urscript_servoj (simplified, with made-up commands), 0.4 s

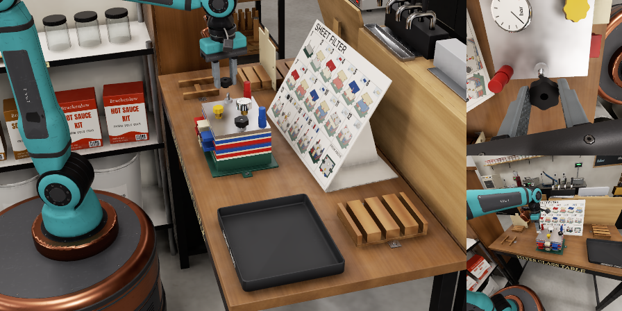R joints 29 -10 109 0 81 -119, 489 -240 166, 0 0 -100, -100 0 0, 33. Camera -73 -1692 897, 31 79 -52, 92 -39 -4
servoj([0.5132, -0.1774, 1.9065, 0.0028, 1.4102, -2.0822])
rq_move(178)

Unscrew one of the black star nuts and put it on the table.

servoj([0.3431, -0.2688, 1.9897, -0.0012, 1.4159, -1.3794])
rq_move(255)
